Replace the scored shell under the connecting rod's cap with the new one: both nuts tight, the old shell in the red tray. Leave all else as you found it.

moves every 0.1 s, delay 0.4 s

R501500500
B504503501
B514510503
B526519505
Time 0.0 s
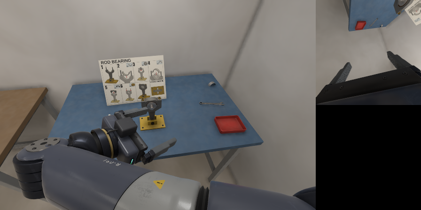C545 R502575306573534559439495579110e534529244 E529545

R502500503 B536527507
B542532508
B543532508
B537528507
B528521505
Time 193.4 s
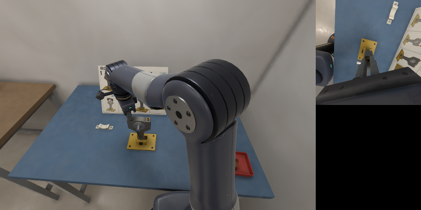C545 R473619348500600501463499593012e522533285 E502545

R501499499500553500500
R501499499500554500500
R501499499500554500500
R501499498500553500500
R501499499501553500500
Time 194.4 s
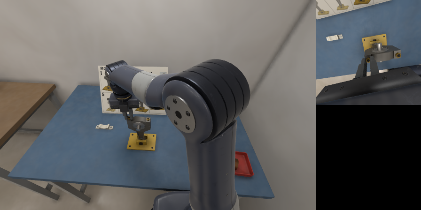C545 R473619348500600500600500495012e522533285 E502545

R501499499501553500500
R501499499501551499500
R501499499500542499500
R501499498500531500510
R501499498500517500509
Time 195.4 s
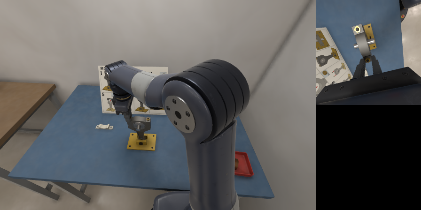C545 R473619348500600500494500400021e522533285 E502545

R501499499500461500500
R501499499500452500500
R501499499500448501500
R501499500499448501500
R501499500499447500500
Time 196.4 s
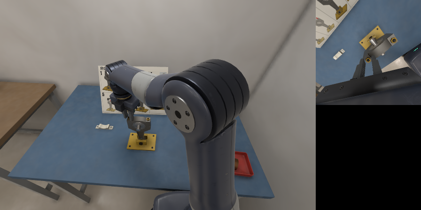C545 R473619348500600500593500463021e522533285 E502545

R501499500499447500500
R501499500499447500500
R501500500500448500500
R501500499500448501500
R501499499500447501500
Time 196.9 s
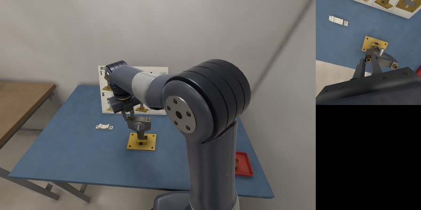C545 R473619348500600500581500559021e522533285 E502545

R501499499500446500500
R501499499500447500500
R501499500499447500500
R501499500499447501500
R501500500500447501500
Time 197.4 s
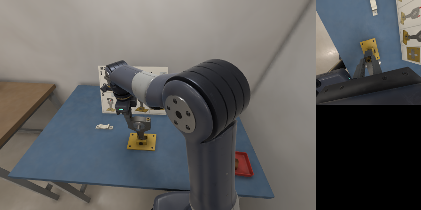C545 R473619348500600500495500600021e522533285 E502545

R502500499500447501500
R501499499500447500500
R501499499500447500500
R501499500500449501500
R501499500500458501500
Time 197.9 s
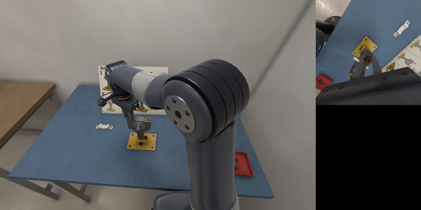C545 R473620348500600500413500550021e522533285 E502545

R501499499500469500485
R501499499500482500500
R501500500500492500500
hold
R501500499
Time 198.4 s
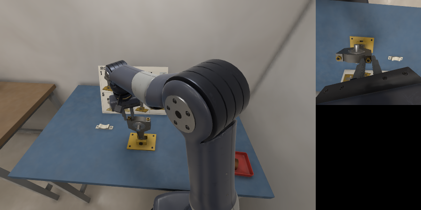C545 R473619348500600500406500466021e522533285 E502545

hold
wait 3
R501500499500513500500
R501500499500527500500
R501500499500539500500
R501500499500546500500
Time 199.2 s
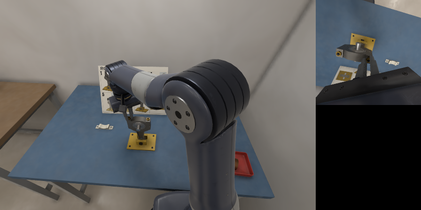C545 R473619348500600500411500455012e522533285 E502545

R501500499501550500500
R501500499501551499500
R501500499500551499500
R502500499500551500500
R502500499500550500500
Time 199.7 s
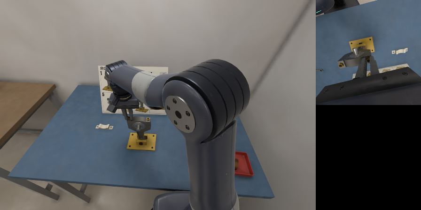C545 R473619348500600500400500507012e522533285 E502545

R502500499500551500500
R502500499500550499500
R502500499500551499500
R502500499500550500500
R502500498500551500500
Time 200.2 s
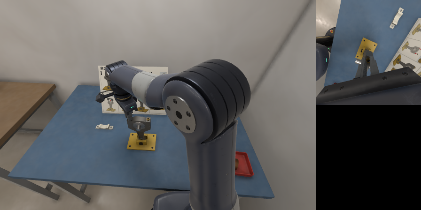C545 R473620348500600501447499585012e522533285 E502545

R502500498500551500500
R502500498500551499500
R502500498499550499500
R502500498499550500500
R502500498500552500500
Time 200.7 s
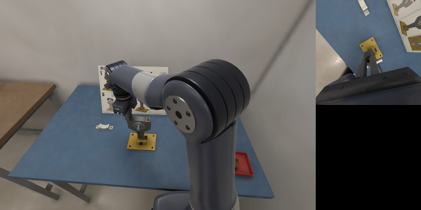C545 R473620348500600501538499592012e522533285 E502545

R502500498500550500500
R501500498500548500500
R501500498500544499500
R501500498500539500500
R501500498500535500500
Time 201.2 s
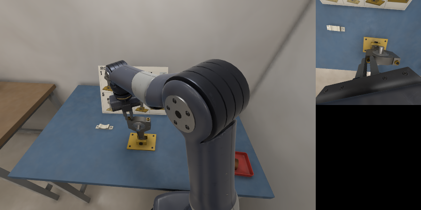C545 R473620348500600500597500523012e522533285 E502545

R501500498500530500500
R501500498500526500500
R501500498500522500500
R501500498500519500500
R501500498499515500500
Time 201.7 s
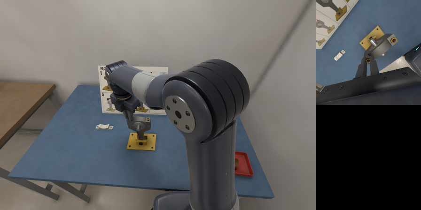C545 R473620348500600501585500447012e522533285 E502545

R501500498499511500500
R501500498500506500500
hold
hold
R501499499500500500500
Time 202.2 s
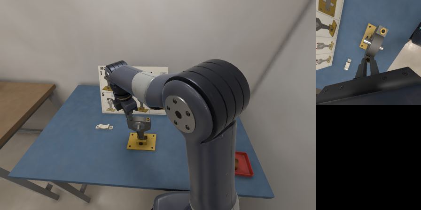C545 R473620348500600500559500419012e522533285 E502545

hold
hold
hold
R501499499500500500510
hold
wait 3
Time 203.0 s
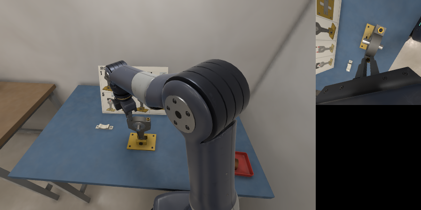C545 R473620348500600501555500416012e522533285 E502545

R501491499
R502481499500500501504
R510476501501499501500
R521477503502496502500
R533485506505489503500
R544494508509481504500
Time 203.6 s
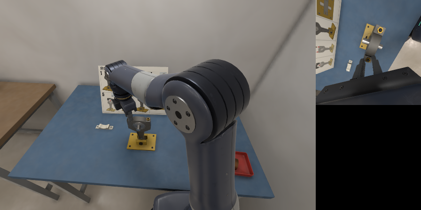C545 R473618348501600501555500416022e522533285 E502545

R550502510513475503500
R550507510516472501500
R551512510518471498500
R550514510518471495500
R550516510517472492500
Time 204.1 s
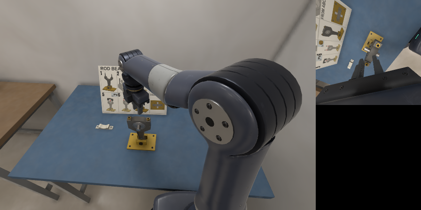C545 R486609351495600508567509427026e532528277 E502545

R549517510515473489500
R550518509512473485500
R549520508508473483500
R550521508504473481500
R551523508502473481500
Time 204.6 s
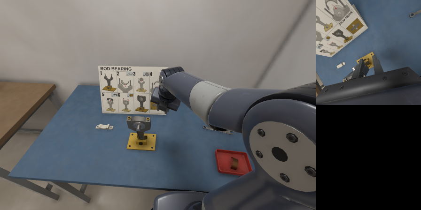C545 R513616357489593534595520476026e543525264 E502545

R550524507498473482500
R549524505494473482500
R548525504490473484500
R547526504486472486500
R547526503484472490500
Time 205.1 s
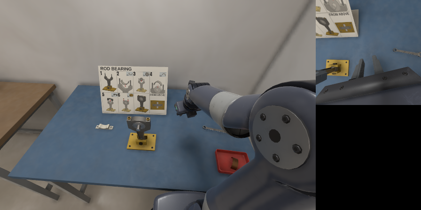C545 R539627361497590543596491527026e545526267 E502545

R546527503483471493500
R545527503484472496500
R544527503485473499500
R543528503488479500500
R539527503493486501500
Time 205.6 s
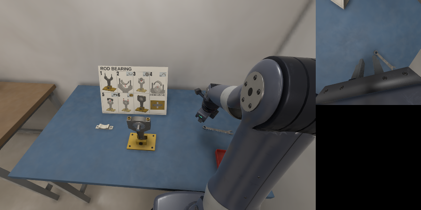C545 R565640364503597525564479574026e551530285 E502545

R529521503496492501500
R520516502
R511510501
R506506500
R503503500
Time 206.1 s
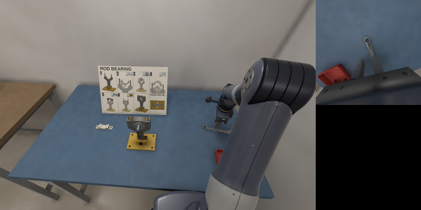C545 R584657367500600502527498596026e560544307 E502545

R501502500
hold
R500500499
hold
hold
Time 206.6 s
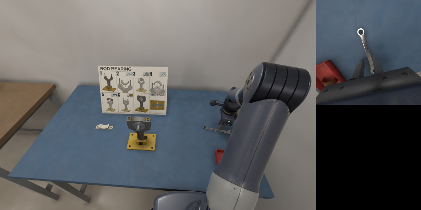C545 R591663368500600500525500597026e564548311 E502545

hold
hold
hold
R499500500
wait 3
R501507499
R502514499
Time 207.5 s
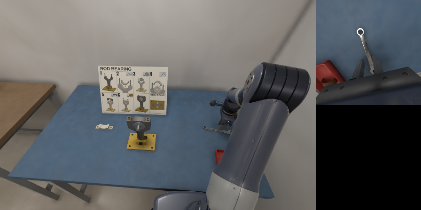C545 R590664368500600500525500597026e564549311 E502545

R502518499
R501517499
R500513499
R500508499
R500504499
R500503499
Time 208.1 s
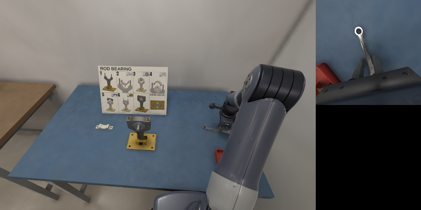C545 R591670368500600500525500597026e566551314 E502545

hold
R500503499500499500500
hold
hold
R500501499499500500474
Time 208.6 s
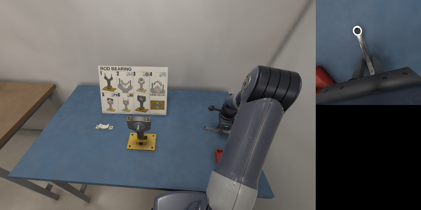C545 R595671367500600500524500597026e571551314 E502545

hold
R500500498
hold
hold
hold
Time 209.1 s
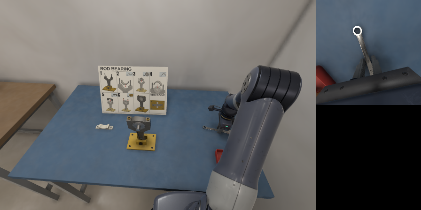C545 R591673369501600501524499597017e567553316 E502545

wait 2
R499492499
R496482497
R486473492501499500500
R475470484500497500500
R466469479500494500500
R462470477500492501500
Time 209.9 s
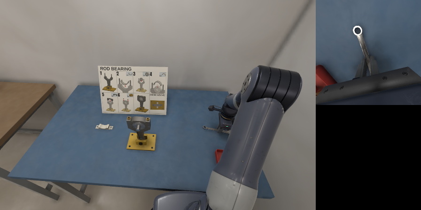C545 R591672368500600500524500597013e566552315 E502545

R458470476500490501500
R457472477500488500500
R457473478500488500500
R457474478499488501500
R455474479499487501500
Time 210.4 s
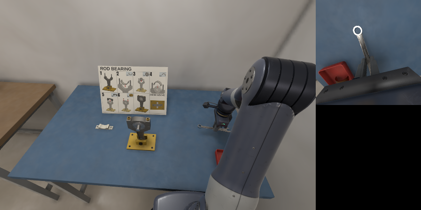C545 R577656360500600501516499599013e556540302 E502545

R455476481500487500500
R453476481500488500500
R453476482499488501500
R453477485499487501500
R452478487500488501500
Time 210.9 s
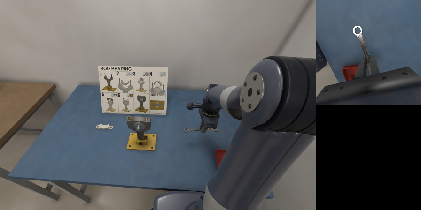C545 R558640346500600500493500600013e549529281 E502545

R450478488500488501500
R450478488500487501500
R450479490500487501500
R448480492500487501500
R448482494499488500500
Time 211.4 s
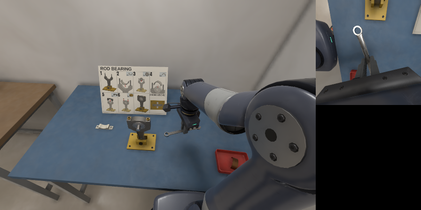C545 R532628337501600500470500596013e543526266 E502545

R447482496499488500500
R446484497500488501500
R447486498500488501500
R445488499500488501500
R445492501500489501500
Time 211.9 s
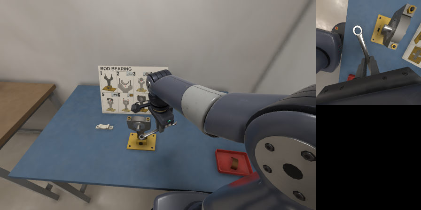C545 R505617332501600501449500586013e541525263 E502545

R447499502500492501500
R452505502499495500500
R465511501500497500500
R480515501
R492512501
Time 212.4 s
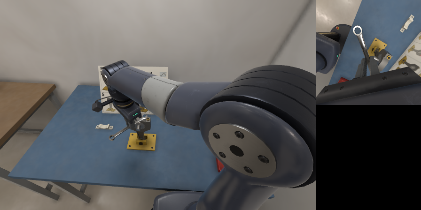C545 R475610330501600501431500573013e531528271 E502545

R498508500500500501500
R500504500
R501502500
hold
hold
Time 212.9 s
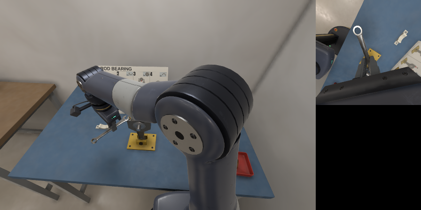C545 R459616331501600501428500569013e520532278 E502545

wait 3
R502500500
hold
R502499500
hold
hold
